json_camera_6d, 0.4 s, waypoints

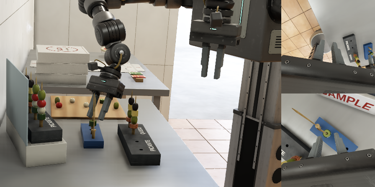R -141 68 1390, -31 92 -22, -87 -18 46, 33. L 168 -50 1056, -8 97 24, -91 -17 39, 20. Camera 490, 7 -97 -24
{"right": {"position": [-0.141, 0.068, 1.390], "rotation": [-0.383, -0.337, -0.860, -0.870, -0.181, 0.458], "gripper": 0.033}, "left": {"position": [0.168, -0.050, 1.056], "rotation": [-0.414, 0.189, -0.890, -0.907, -0.169, 0.386], "gripper": 0.020}}

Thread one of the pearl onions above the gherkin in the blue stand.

{"right": {"position": [-0.175, 0.010, 1.474], "rotation": [-0.383, -0.337, -0.860, -0.870, -0.181, 0.458], "gripper": 0.033}, "left": {"position": [0.168, -0.050, 1.057], "rotation": [-0.414, 0.188, -0.890, -0.907, -0.169, 0.386], "gripper": 0.020}}
